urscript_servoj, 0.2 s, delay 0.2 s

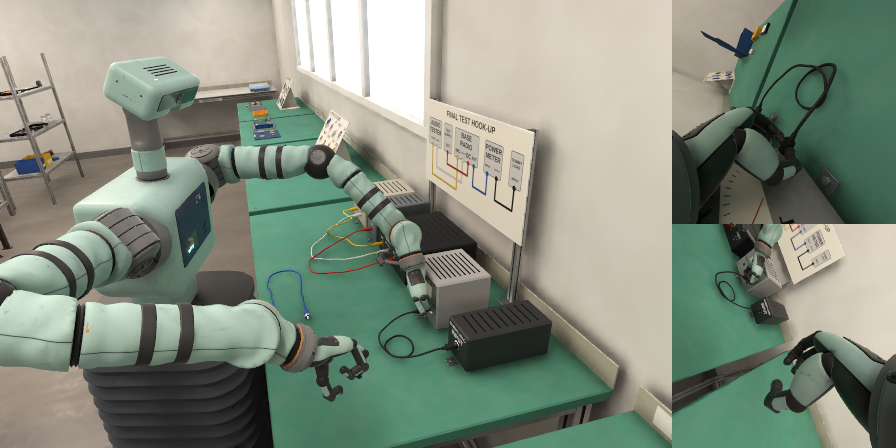R joints 134 112 -147 124 -105 22 168, 434 -372 1051, 31 -10 -94, 75 64 18, 16, tips 14 20 91, 14 59 92, 5 37 62. L joints 98 22 -131 55 3 29 70, 603 23 889, 26 2 -97, -8 100 0, 3, tips 18 -28 90, 15 -49 92, 5 -38 52. Torso joints 296. Base. Camera 464 -870 1553, -6 91 -42, 100 4 -7
servoj([2.3303, 1.9542, -2.5688, 2.1587, -1.8301, 0.3779, 2.9374]) # right
rq_move(206) # right
set_thumb([0.014, 0.020, 0.091]) # right
set_index([0.014, 0.059, 0.092]) # right
set_middle([0.005, 0.037, 0.062]) # right
servoj([1.7054, 0.3787, -2.2797, 0.9646, 0.0489, 0.5101, 1.2171]) # left
rq_move(246) # left
set_thumb([0.018, -0.028, 0.090]) # left
set_index([0.015, -0.049, 0.092]) # left
set_middle([0.005, -0.038, 0.052]) # left
set_torso([0.296])
set_base([0.000, 0.000, 0.0000])

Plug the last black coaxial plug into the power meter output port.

servoj([2.3312, 1.9638, -2.5672, 2.1618, -1.8301, 0.3832, 2.9287]) # right
rq_move(207) # right
set_thumb([0.015, 0.020, 0.091]) # right
servoj([1.7036, 0.3736, -2.2825, 0.9575, 0.0455, 0.5421, 1.2174]) # left
rq_move(255) # left
set_thumb([0.016, -0.039, 0.085]) # left
set_index([0.017, -0.037, 0.085]) # left
set_base([0.000, 0.000, -0.0001])
